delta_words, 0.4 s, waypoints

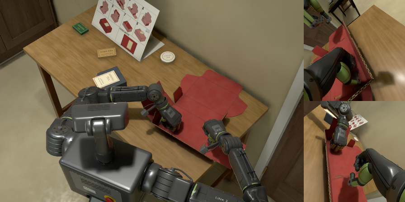R 220 1398 874, -10 95 30, -31 -32 90, 5, tips 16 17 107, 19 32 83, 6 43 74, -10 40 66, -22 39 60. L 67 1501 962, -3 100 3, -80 -4 59, 4, tips 16 -19 106, 19 -31 83, 6 -44 74, -10 -40 66, -21 -39 60. Base. Camera 1497, -1 80 60, 100 1 0

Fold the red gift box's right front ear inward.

R left 10 down 20 near 60 tipaway 1 cw 7 tipleft 1 open 1t500500500i500500500m500500500r500500499l500500500 L left 2 down 16 near 4 tipnear 1 open 2t500501500i500500501m500500500r500500500l501500499 B500500500
